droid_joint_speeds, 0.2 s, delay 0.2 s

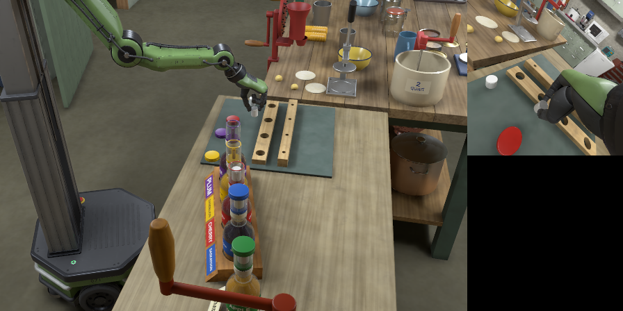R joints 25 3 61 -49 5, 628 -195 75, 0 0 -100, 100 -10 0, 8, tips 16 30 124, 15 62 125, 7 44 68, -10 40 60. Torso joints 869. Base. Camera 306 -1609 941, 14 79 -59, 98 -18 -1

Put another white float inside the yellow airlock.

[-0.05, 0.36, 0.44, -0.51, 0.57, 1.00, 0.000, 0.000, 0.000, 0.000, 0.000, 0.000, 0.000, 0.000, -0.007, 0.000, 0.000, 0.000, 0.000, 0.000, 0.000, 0.00]
